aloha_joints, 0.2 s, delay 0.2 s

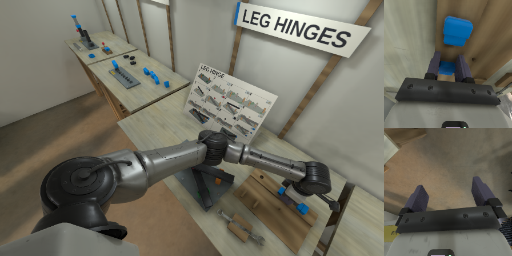R joints -34 95 48 141 103 -96 55, 299 -359 257, 0 0 -100, 0 -100 0, 94. L joints 61 19 -67 72 60 -93 -24, 609 114 19, 0 0 -100, -94 -34 0, 33. Torso joints 260. Base. Head 68 49. Camera 189 72 646, 25 61 -75, 93 -37 0
[1.066, 0.336, -1.166, 1.254, 1.052, -1.617, -0.418, 0.35, -0.598, 1.654, 0.844, 2.459, 1.805, -1.669, 0.955, 1.00, 0.260, 0.000, 0.000, 0.000, 1.187, 0.855]

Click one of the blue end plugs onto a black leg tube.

[1.022, 0.455, -1.156, 1.571, 1.077, -1.707, -0.330, 0.00, -0.598, 1.653, 0.844, 2.459, 1.805, -1.670, 0.955, 1.00, 0.260, 0.000, 0.000, 0.000, 1.185, 0.855]
